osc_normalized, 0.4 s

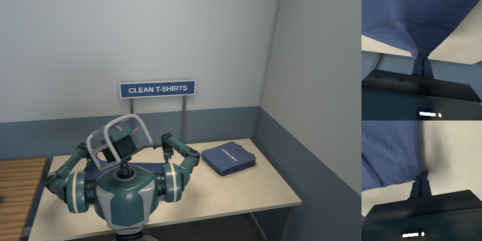R 589 -275 871, -3 0 -100, 100 -5 -3, 3. L 685 231 904, 60 -10 -79, 16 99 0, 2. Base. Camera -985 -22 2045, 87 -19 -46, -19 -98 3

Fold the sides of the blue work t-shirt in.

[-0.090, 0.002, -0.004, 0.012, 0.167, -0.004, 0.95, -0.183, 0.014, 0.034, 0.014, 0.213, 0.096, 0.98, 0.000, 0.000, 0.000]
